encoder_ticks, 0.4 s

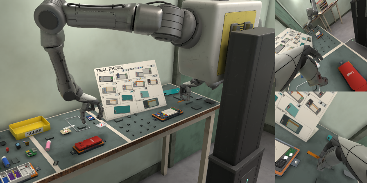R joints 5 67 -64 118 -12 -49 98, 423 -328 42, 2 10 -100, 99 -12 1, 0, tips 18 42 122, 19 60 124, 7 47 77, -11 44 68. L joints 83 63 -146 102 25 24 23, 476 310 97, 0 0 -100, 3 100 0, 63, tips 12 -11 134, 25 -91 135, 6 -90 135, -11 -43 72. Torso joints 900. Base. Camera -518 901 697, 69 -62 -37, -66 -75 2
2110,2809,1316,3394,1917,1488,3164,0,18,42,122,19,60,124,7,47,77,-11,44,68,2987,2769,388,3209,2332,2318,2305,63,12,-11,134,25,-91,135,6,-90,135,-11,-43,72,900,0,0,2048

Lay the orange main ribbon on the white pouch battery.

2144,2680,1271,3432,1896,1332,3135,0,18,43,122,19,59,123,7,47,78,-11,44,68,2988,2770,388,3209,2332,2318,2305,64,12,-11,134,25,-91,135,6,-91,135,-11,-43,72,899,0,0,2048
